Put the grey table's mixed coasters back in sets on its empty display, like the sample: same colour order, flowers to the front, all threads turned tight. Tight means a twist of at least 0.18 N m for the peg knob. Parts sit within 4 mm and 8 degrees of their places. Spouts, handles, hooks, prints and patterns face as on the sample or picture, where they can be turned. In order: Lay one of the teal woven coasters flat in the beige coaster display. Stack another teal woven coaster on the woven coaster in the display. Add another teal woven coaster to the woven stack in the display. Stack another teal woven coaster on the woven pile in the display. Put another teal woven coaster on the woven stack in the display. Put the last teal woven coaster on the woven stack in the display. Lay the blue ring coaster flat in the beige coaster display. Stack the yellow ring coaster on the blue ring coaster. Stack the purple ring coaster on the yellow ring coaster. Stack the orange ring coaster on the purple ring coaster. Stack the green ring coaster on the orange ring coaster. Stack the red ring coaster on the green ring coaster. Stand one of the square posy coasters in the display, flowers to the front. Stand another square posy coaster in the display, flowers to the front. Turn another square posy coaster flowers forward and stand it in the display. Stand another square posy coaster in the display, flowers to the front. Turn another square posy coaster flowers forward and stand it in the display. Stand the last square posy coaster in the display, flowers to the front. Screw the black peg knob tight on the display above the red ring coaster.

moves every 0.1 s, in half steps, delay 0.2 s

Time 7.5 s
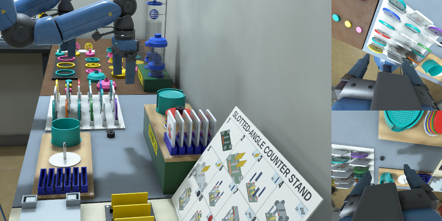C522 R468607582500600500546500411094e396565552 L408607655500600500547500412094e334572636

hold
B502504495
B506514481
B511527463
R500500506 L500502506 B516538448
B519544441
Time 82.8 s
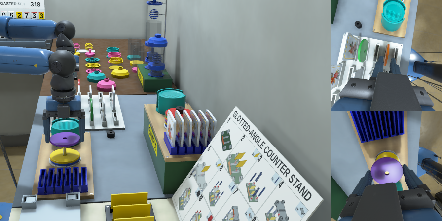C522 R430642535500600500402500481087e352577553 L414633614510586451402500481022e330578660

R500502500 L500508500
R498508501 L500518500
R498520501 L498530501
R498532501 L499540502
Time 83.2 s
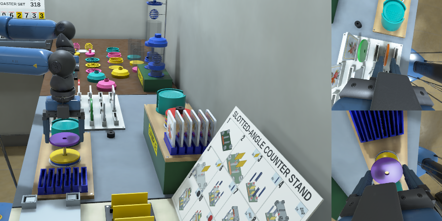C522 R430642535500600500402500481087e352577553 L414634614510586451402500481022e331578660

R500540500 L499542502
R500542500 L500536500
R500532500 L500524500
R500516500500500500510 L500512500500500500478
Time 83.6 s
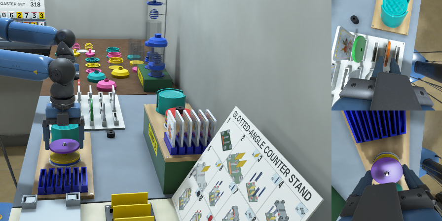C522 R430650535499600500402499481087e353577553 L414643615510586451402500481022e332577660

R500506500 L500504500
hold
hold
L500500500
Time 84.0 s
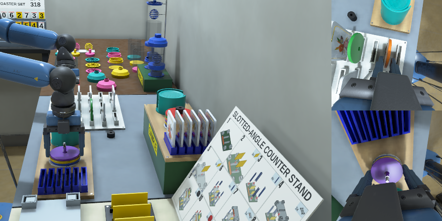C522 R430654535499600500402499481087e354577553 L414645615510586451402500481022e332577660

hold
R500496500 L500498500
R500482500 L500486500
R499466502501500498500 L502470499501500502500
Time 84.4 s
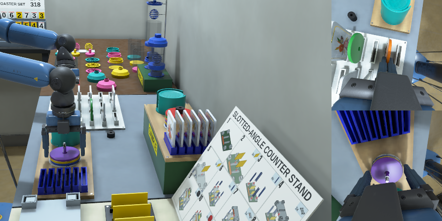C522 R429653535499600500402499481094e354577553 L414645615510586451402500481007e332577660

R502442514503496495500 L509454495496494509500
R506426529506490490500 L522444490490486517500
R512430559513480478500 L537450484484474527500
R517442588518472468500 L551462480479466537500
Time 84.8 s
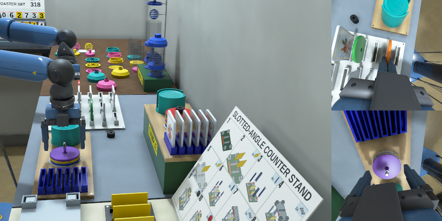C522 R430644537502600502402503479094e350578554 L416638614507586449403495478007e335577659

R522450604521466463500 L558468476476464542500
R521452610523464463500 L560470476476462542500
R520452613525464460500 L562472475476460542500
R520450613525464460500 L560472476476462542500
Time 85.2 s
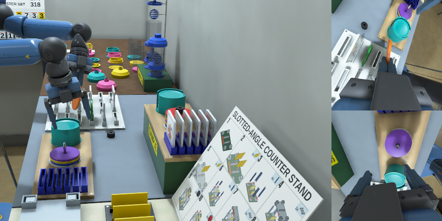C522 R434631556524596517413529461094e339578556 L427629609499577437417464458007e351573658

R518450613525464460500 L554470477477466537500
R517454609523466463500 L542472478481472530500
R519468592519474470500 L523478484489482520500
R517484570513482478500 L507482486494490510500
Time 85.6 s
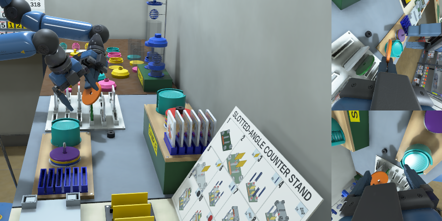C522 R438620581542581542438559448094e333578556 L439623604496564423446434448007e365567657

R514498544509490487500 L497486490
R508506521505496495500 L495492495
R504506507 L495496497
hold
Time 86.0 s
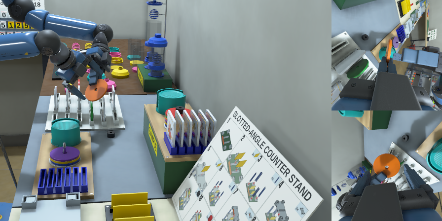C522 R441618594547571553453570447094e334578555 L441620601497561421454429447007e365567657

hold
L500500500
hold
R502504501
R505508503
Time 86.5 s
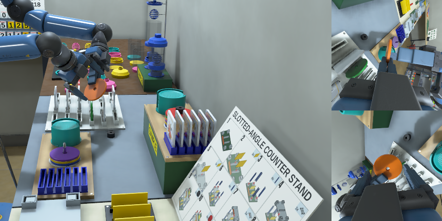C522 R442618594547571553453571447094e335578555 L441620601497561421454429447007e365567657

R508512506
R509516510
R508514508
R506508507500500500460
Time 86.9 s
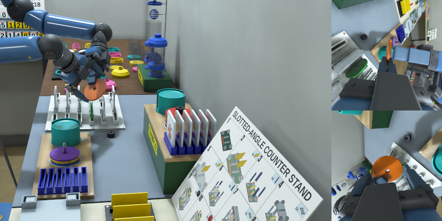C522 R443621595547571553453571447094e336578555 L440620601497561421454429447007e365567657

R503504503500500500460
R500502500500500500460
R500498500500500500460
R500498500500500500490 L500500500500500500515
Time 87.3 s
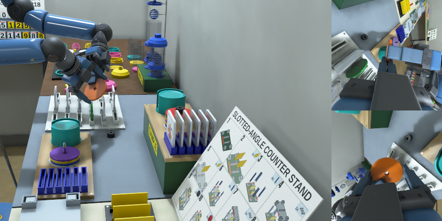C522 R444623596547571553453571447087e337578555 L441620601497561421454429447007e365567657

R500498500500500500490 L500500500
R500498500500500500490
hold
hold
hold
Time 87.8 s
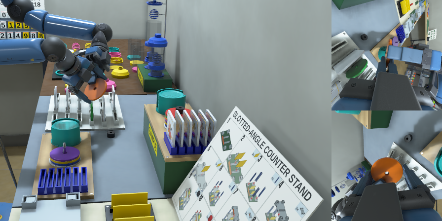C522 R444622596547571553453571447087e338578555 L441620601497561421454429447022e365567657

L499498502
R499504496 L499490511
R498508486499500502500 L500484523501502498500
R494514462494508510500 L499486533506510490500
R489520435490516517500 L494492539511518480500
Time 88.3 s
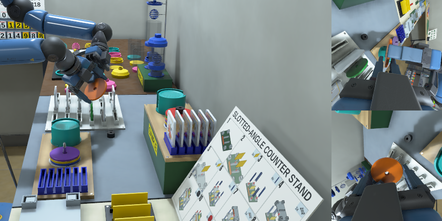C522 R444623595546571553453571447087e338578555 L441618602497561421453429447022e364567657

R481526406483526527500 L490506534517526471500
R475528384477534537500 L488518526520532466500
R471528375476538542500 L489524522521534463500
R470528371475540544500 L491526521523534463500
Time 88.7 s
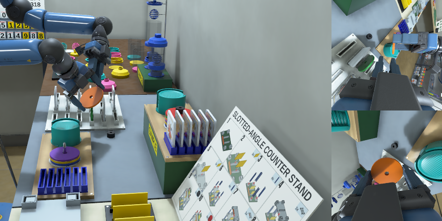C522 R441628579541582540435556449087e338578556 L439618610497569428434444449022e362569659

R470526371473540545500 L491526521523534461500
R469524376473538545500 L493524520523534461500
R471524390475534540500 L491526521522532465500
R476524409481528530500 L493526519518530468500
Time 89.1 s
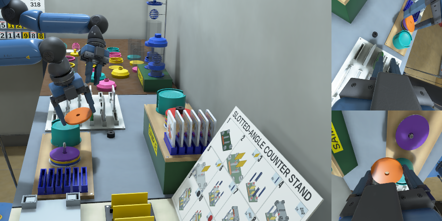C522 R434634552519597514409523465087e346578555 L437624615502581441410475463022e356571658

R485526444488518518500 L495528512512522476500
R493524475492508510500 L498528507508512485500
R498520492 L497524505
R499512498 L499516502
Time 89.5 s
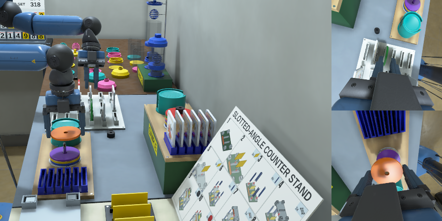C522 R430639535501600501402501481087e352577553 L436630618509586450402498480022e352573658

L501508502500500500500
hold
hold
hold
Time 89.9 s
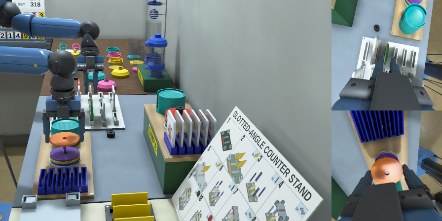C522 R430642535500600500402500481087e352577553 L436633619509587451402500481022e352573658

hold
R500504500 L500506500
R498508501 L500516500
R498518501 L498530501
R498526501 L498542501
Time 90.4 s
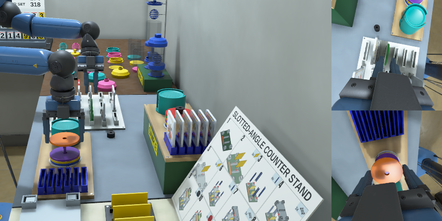C522 R430642535500600500402500481087e352577553 L436634619510587451402500481022e352573658

R500532500 L498542501
R500534500 L498536501
R500526500 L500524500
R498516501500500500510 L500514500500500500478
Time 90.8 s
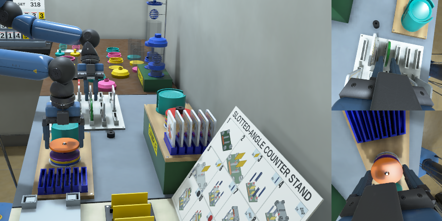C522 R430649535500600500402500481087e353577553 L436642619509587451402500481022e354572658

hold
hold
hold
R500500500
